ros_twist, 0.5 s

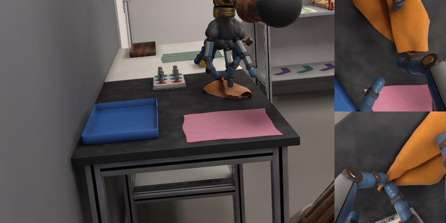R 451 -307 833, 14 0 -99, 96 25 13, 0, tips 0 -21 176, 115 0 177, 0 -2 173, -116 0 177. L 460 -78 898, 11 4 -99, -84 -52 -12, 38, tips 0 29 179, 146 0 158, 0 -29 179, -145 0 158. Base. Camera 644 1527 1255, 1 -96 -28, -100 2 -9

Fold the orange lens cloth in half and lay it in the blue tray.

right_twist: {linear: {x: 0.000, y: 0.000, z: 0.000}, angular: {x: 0.00, y: 0.00, z: 0.00}}
right_gripper: {position: 0.000}
right_thumb: {thumb_x: 0.000, thumb_y: 0.000, thumb_z: 0.000}
right_index: {index_x: 0.000, index_y: 0.000, index_z: 0.000}
right_middle: {middle_x: 0.000, middle_y: 0.000, middle_z: 0.000}
right_ring: {ring_x: 0.000, ring_y: 0.000, ring_z: 0.000}
left_twist: {linear: {x: 0.016, y: -0.025, z: -0.044}, angular: {x: 0.00, y: 0.03, z: 0.73}}
left_gripper: {position: 0.038}
left_thumb: {thumb_x: 0.000, thumb_y: 0.000, thumb_z: 0.000}
left_index: {index_x: 0.000, index_y: 0.000, index_z: 0.000}
left_middle: {middle_x: 0.000, middle_y: 0.000, middle_z: 0.000}
left_ring: {ring_x: 0.000, ring_y: 0.000, ring_z: 0.000}
cmd_vel: {linear: {x: 0.000, y: 0.000}, angular: {z: 0.000}}
